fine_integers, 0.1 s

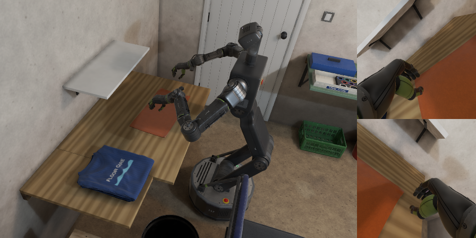R 534 -209 138, 24 2 -97, 97 8 24, 28, tips 15 25 124, 21 68 125, 4 69 125, -12 69 122, -28 71 109. L 504 207 145, 24 -1 -97, -97 5 -24, 28, tips 15 -25 124, 21 -68 126, 4 -69 126, -13 -69 122, -28 -71 109. Base. Camera -105 1557 1327, 24 -72 -65, -92 -38 7
53411,-20897,13775,20033,21832,2630,2807,1515,2535,12418,2086,6832,12548,428,6853,12548,-1238,6860,12180,-2792,7099,10892,50386,20717,14523,-20390,21519,-2638,2824,1487,-2510,12427,2086,-6804,12559,385,-6865,12559,-1285,-6921,12163,-2792,-7078,10935,0,0,0

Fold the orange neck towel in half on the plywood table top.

55497,-19691,12539,20475,21942,1968,2815,1501,2550,12439,2083,6817,12545,350,6861,12556,-1240,6855,12183,-2784,7085,10891,53115,23092,13089,-20847,21620,-2083,2788,1488,-2548,12486,2089,-6821,12563,386,-6826,12483,-1287,-6917,12166,-2785,-7065,10933,6,10,-2
